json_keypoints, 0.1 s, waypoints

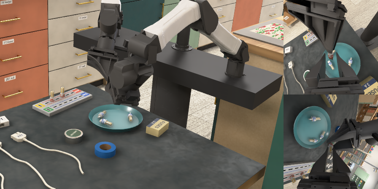R 496 80 127, 68 39 -63, 46 44 77, 15. L 513 95 112, -9 -62 -78, -89 41 -22, 34. Camera 1528 945 697, -74 -53 -41, -61 79 8
{"right": {"points": [414.6, 33.1, 202.4, 487.7, 71.8, 113.7, 503.8, 87.4, 140.7]}, "left": {"points": [523.6, 170.1, 205.2, 489.0, 106.5, 105.7, 536.9, 84.4, 117.9]}}

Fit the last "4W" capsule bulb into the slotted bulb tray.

{"right": {"points": [414.6, 33.1, 202.4, 488.7, 72.8, 115.4, 502.8, 86.4, 139.0]}, "left": {"points": [523.6, 170.2, 205.4, 489.2, 106.5, 106.0, 537.0, 84.4, 118.2]}}
